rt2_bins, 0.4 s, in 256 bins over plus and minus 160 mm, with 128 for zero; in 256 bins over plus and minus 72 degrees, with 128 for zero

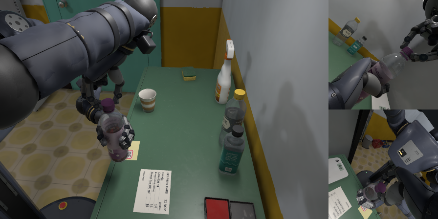R 401 56 1172, -1 1 -100, -89 -46 0, 23, tips 15 27 124, 25 66 125, 5 65 124, -10 40 61, -21 40 55. L 405 26 1060, 21 -98 0, -98 -21 -6, 30, tips 16 -25 123, 21 -70 124, 4 -68 123, -12 -71 122, -27 -74 109. Camera 594 -354 1506, -10 76 -65, 99 11 -2

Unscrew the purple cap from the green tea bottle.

0 128 129 129 128 127 204 232 128 126 130 128 129 129 129 129 129 128 129 126 128 129 126 128 128 128 128 128 128 215 128 128 128 128 128 128 128 128 128 128 128 128 128 128 128
